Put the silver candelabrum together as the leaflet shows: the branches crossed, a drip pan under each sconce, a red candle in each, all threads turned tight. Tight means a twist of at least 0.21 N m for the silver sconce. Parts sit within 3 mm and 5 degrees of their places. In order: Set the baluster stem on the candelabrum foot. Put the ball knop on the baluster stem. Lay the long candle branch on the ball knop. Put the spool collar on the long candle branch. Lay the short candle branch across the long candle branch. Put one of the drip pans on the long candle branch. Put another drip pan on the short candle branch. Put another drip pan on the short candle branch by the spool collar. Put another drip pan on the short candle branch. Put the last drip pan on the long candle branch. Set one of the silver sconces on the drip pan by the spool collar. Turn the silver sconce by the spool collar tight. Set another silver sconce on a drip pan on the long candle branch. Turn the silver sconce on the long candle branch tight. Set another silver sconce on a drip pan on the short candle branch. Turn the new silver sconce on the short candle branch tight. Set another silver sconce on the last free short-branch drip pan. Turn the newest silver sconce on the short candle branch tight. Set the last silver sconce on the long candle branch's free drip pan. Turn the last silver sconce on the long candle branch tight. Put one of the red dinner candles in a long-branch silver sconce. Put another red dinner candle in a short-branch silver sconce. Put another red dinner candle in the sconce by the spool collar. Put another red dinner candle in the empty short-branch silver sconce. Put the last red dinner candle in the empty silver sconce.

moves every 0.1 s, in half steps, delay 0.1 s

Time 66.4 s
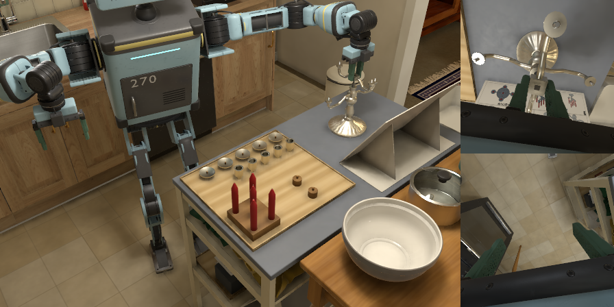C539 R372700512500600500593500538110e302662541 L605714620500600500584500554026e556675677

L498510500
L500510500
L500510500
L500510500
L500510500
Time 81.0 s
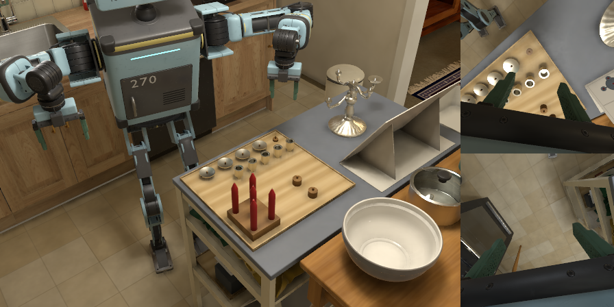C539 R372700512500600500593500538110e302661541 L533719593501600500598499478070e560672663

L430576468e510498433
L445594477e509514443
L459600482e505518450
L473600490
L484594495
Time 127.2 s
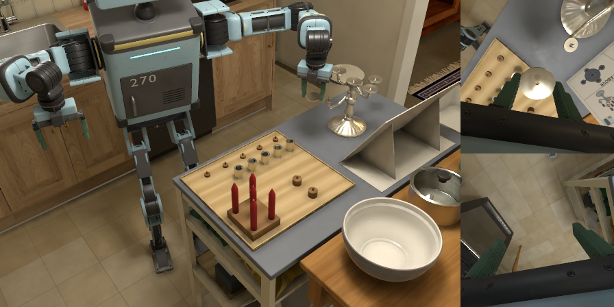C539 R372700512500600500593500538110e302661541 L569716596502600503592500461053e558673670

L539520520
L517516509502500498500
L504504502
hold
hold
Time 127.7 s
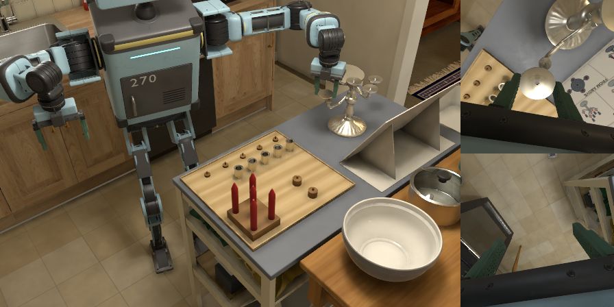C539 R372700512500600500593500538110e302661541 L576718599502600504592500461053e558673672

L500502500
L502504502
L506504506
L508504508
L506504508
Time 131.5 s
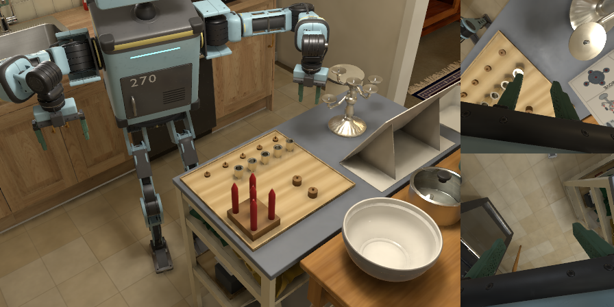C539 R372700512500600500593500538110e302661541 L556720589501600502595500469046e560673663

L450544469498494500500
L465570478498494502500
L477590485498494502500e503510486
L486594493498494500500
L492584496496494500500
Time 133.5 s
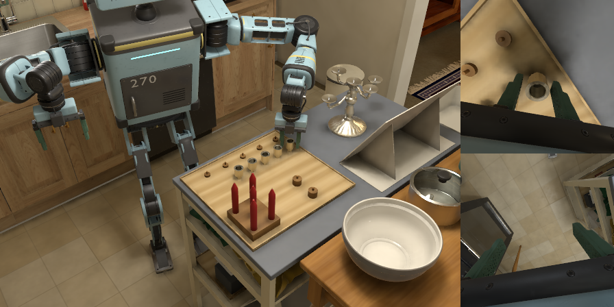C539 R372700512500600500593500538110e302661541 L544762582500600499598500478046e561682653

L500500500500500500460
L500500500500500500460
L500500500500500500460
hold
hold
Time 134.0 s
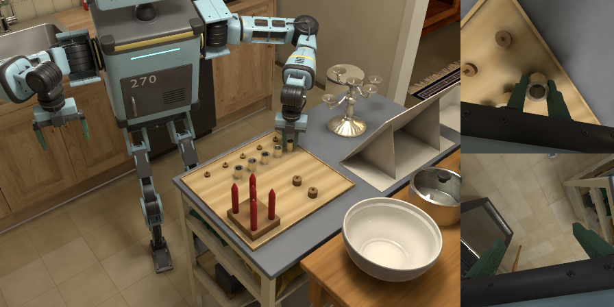C539 R372700512500600500593500538110e302661541 L544762582500600499598500478029e561682653

hold
L500484500
L500464500500498500500
L500440500500486500500
L502420500500474502500
L506408502500466502500
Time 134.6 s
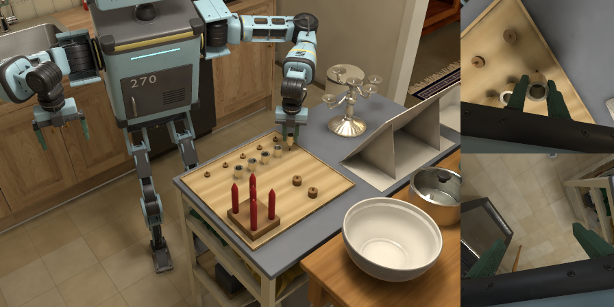C539 R372700512500600500593500538110e302661541 L544750582500600499599500488029e561679656

L510404505502464500500
L515404509502464500500
L523406513500464500500
L535414518500464500500
L545422523500464500500
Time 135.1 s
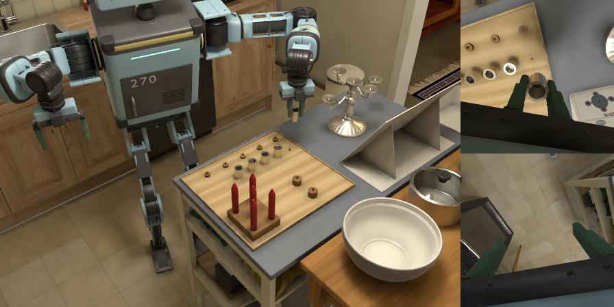C539 R372700512500600500593500538110e302661541 L550724585500600499598500522029e560675662

L560438533500464500500
L572454540500464500500
L581466543502464500500
L583470545502464500500
L583474545500464500500
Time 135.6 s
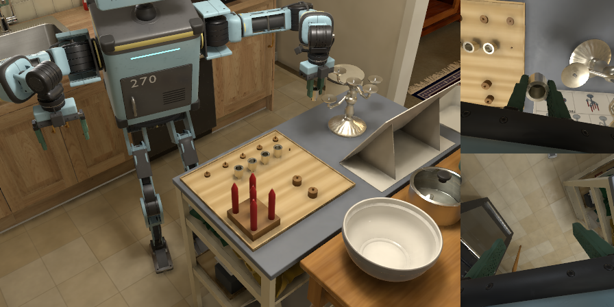C539 R372700512500600500593500538110e302661541 L569712595499600500585501553029e558673670

L583474545500464498500
L583474545500464498500
L583472545500464500500
L583474545500464500500
L581476545502464498500
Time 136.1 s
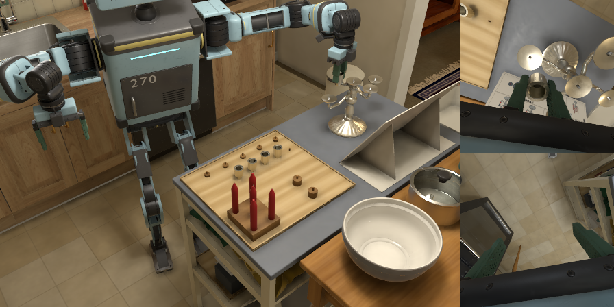C539 R372700512500600500593500538110e302661541 L592705607499600499562502578029e557672673

L579486544502466498500
L572500540502468498500
L552516527500476498500
L529526512500484498500
L510520505500490500500
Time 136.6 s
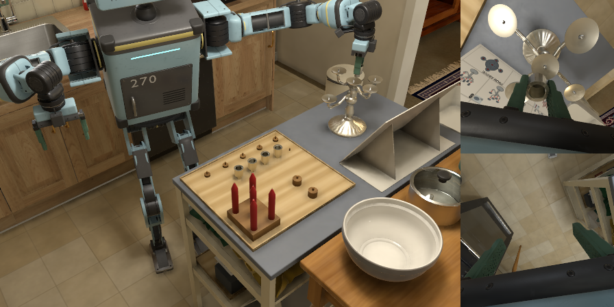C539 R372700512500600500593500538110e302661541 L607706616500600499540501592029e558672672

L502508502500496500500
hold
hold
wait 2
L496502502
L494504506
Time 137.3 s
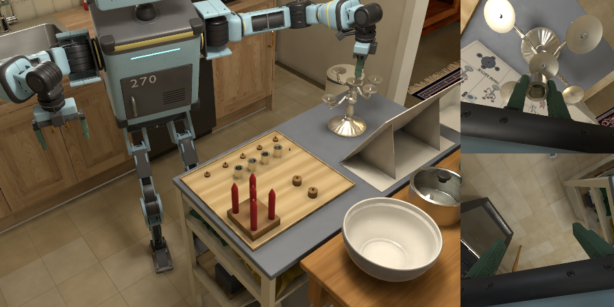C539 R372700512500600500593500538110e302661541 L608707616500600499539501592029e558672672

L494506508
L494506508
L494506508
L494506508
L494506508
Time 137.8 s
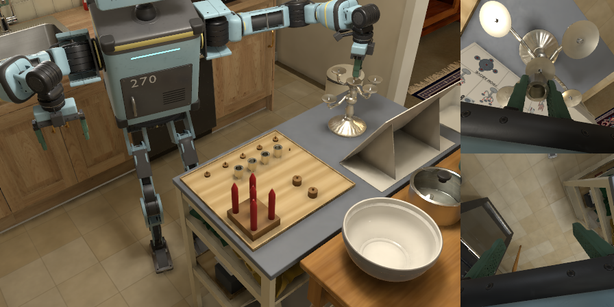C539 R372700512500600500593500538110e302661541 L606709619500600499539501592029e556672675

L494506508
L496506506
L498508502
L500510500
L500512500
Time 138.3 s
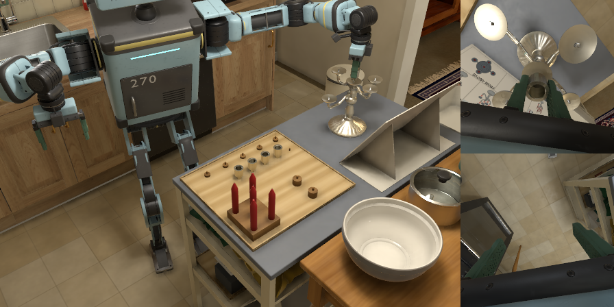C539 R372700512500600500593500538110e302661541 L605711620500600499539501592029e556672677

L500512500
hold
hold
L500502498500546500500
L500502498500592500500
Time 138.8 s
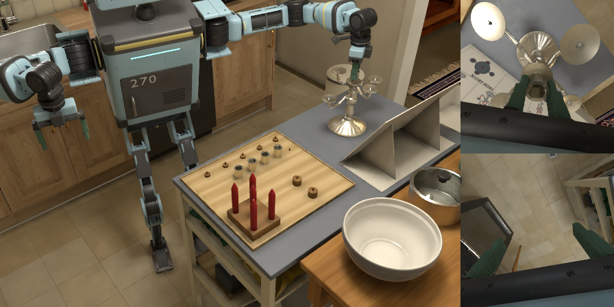C539 R372700512500600500593500538110e302661541 L605712620500600499542501591029e556673678

L500502500500610500500
L500502500500612500500
L500502500500612500500
L500502500500612500500
L500502500500612500500
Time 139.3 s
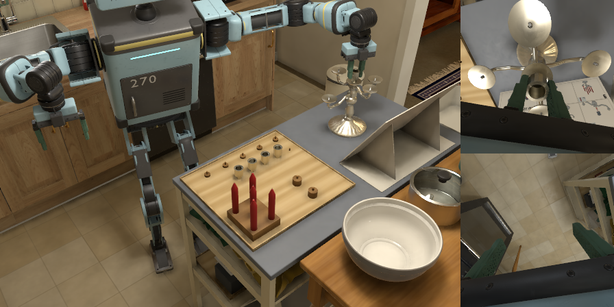C539 R372700512500600500593500538110e302661541 L605712620500600499600500502029e556672678

L500502500500612500500
L500502500500612500500
L500502500500612500500
L500504500500612500500
L500504500500612500500
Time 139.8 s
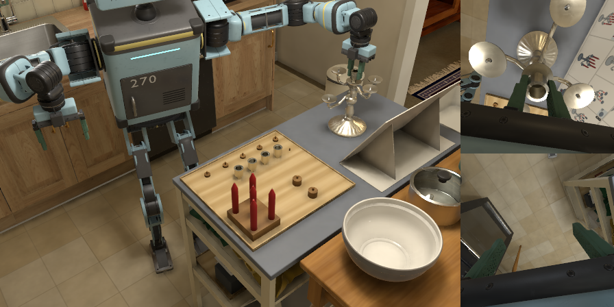C539 R372700512500600500593500538110e302661541 L605712620500600499552499415029e556672678

L500504500500612500500
L500504498500612500500e500504502
L500504498500612500500
L500504498500606500500
L500504500500580500500
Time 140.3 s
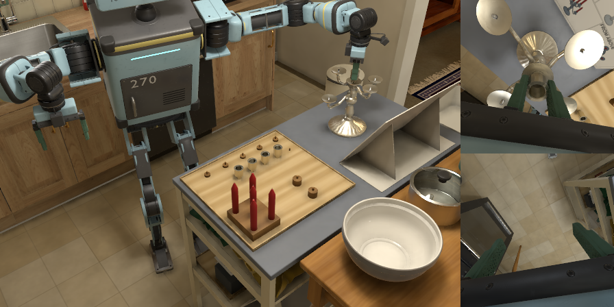C539 R372700512500600500593500538110e302662541 L605712620500600499454499411029e556672678

L500504498500552500500
L500504498500524500500
L500502498500508500500
hold
hold
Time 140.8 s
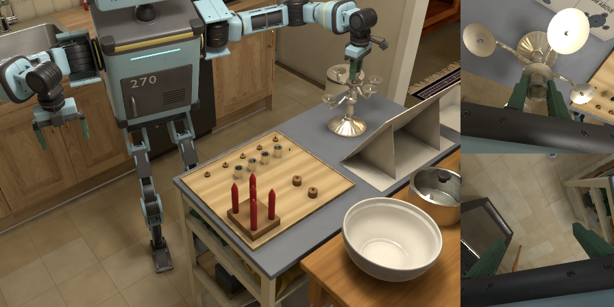C539 R372700512500600500593500538110e302662541 L605712620500600499434499425029e556672678

L500500500500500500500
hold
hold
hold
L500500500500500500510
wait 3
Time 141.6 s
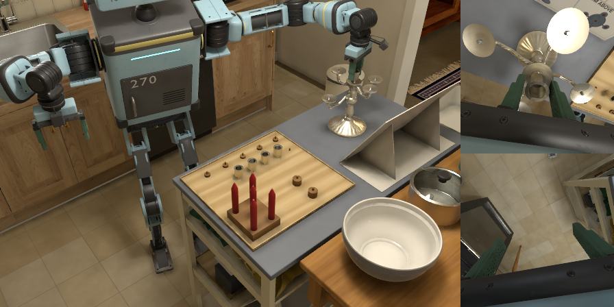C539 R372700512500600500593500538110e302662541 L605712620500600499434499425039e556672678

L500500500500496500500
L500502498500460500500
L500502498500418500500
L500502500500394500500
L500502500500388500500
L500500500500388500500
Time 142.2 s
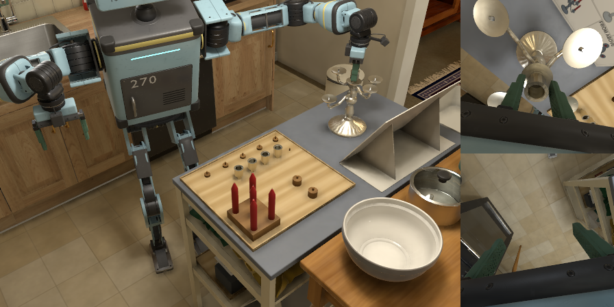C539 R372700512500600500593500538110e302662541 L605713620500600499489499401039e556672678

L500500500500388500500
L500500500500388500500
L500500500500388500500
L500500500500388500500
L500500500500388500500
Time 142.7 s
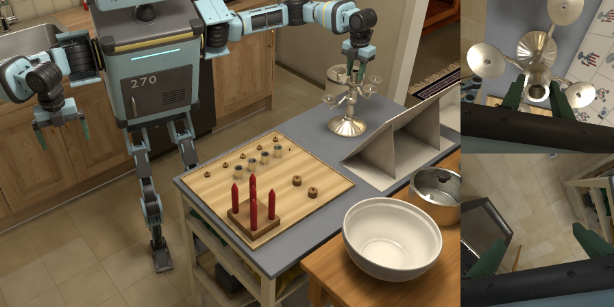C539 R372700512500600500593500538110e302662541 L605713620500600499574499433039e555671678

L500500500500388500500
L500500500500388500500
L500500500500388500500
L500500500500388500500
L500500500500388500500e504506498
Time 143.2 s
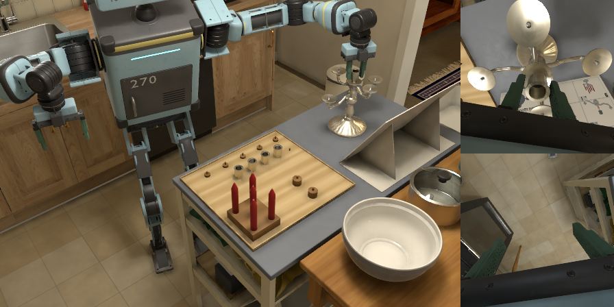C539 R372700512500600500593500538110e302662541 L605713620500600500592500540039e555671678

L500500500500388500500
L500498500498388500500
L500498502498388500500
L500500500500388500500
L500500500500388500500
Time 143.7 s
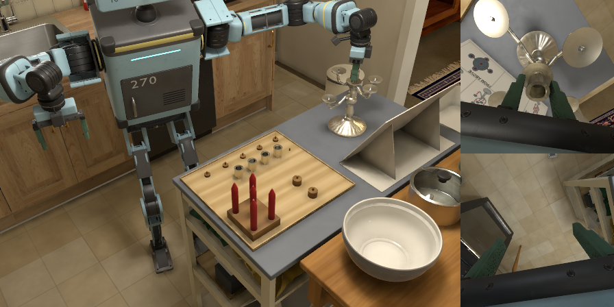C539 R372700512500600500593500538110e302662541 L605712620500600499512501599039e556672678

L500500500500388500500
L500500500500388500500
L500500500500388500500
L500500500498388500500
L500500500498388500500
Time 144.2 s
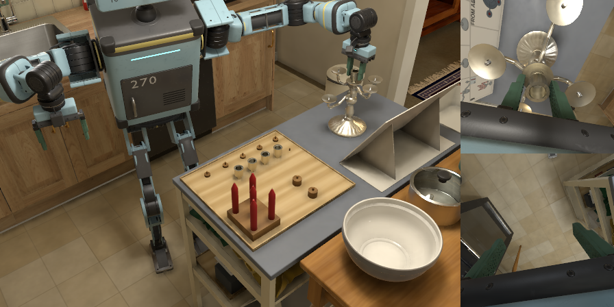C539 R372700512500600500593500538110e302662541 L605712620500600500420500560039e556671678

L500500500500390500500
L500500500500396500500
Re500500498 L500500500500406500500e500508500
L500500500500438500500
L500500498500476500500
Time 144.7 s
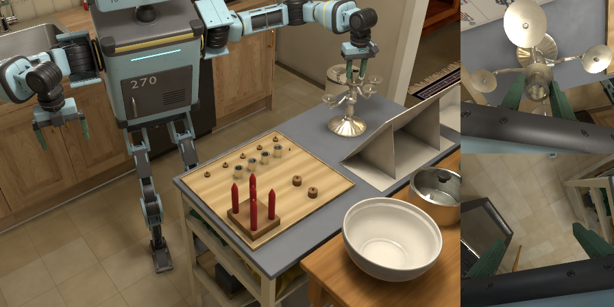C539 R372700512500600500593500538110e302662541 L605712620500600499403500478039e555672678

hold
L500500500500500500461
hold
hold
hold
